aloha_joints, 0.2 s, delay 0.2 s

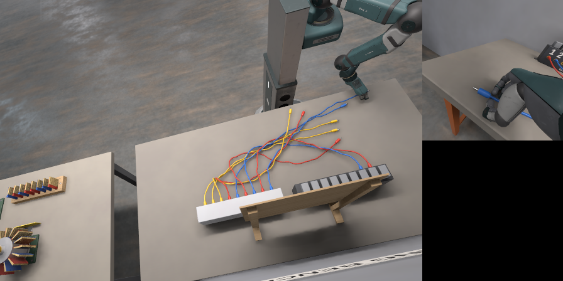R joints 53 81 133 -76 36, 277 -238 816, 39 6 -92, 16 -99 0, 6, tips 18 32 107, 18 62 108, 7 43 74. Torso joints 817. Base. Camera -443 -909 2004, -9 45 -89, 97 -16 -18
[0.930, 1.409, 2.318, -1.330, 0.620, 0.06, 0.018, 0.032, 0.107, 0.018, 0.062, 0.108, 0.007, 0.043, 0.074, 0.817, 0.000, 0.000, 0.000]

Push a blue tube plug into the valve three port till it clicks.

[0.928, 1.417, 2.308, -1.327, 0.621, 0.00, 0.018, 0.036, 0.106, 0.019, 0.057, 0.108, 0.007, 0.044, 0.073, 0.817, 0.000, 0.000, 0.000]
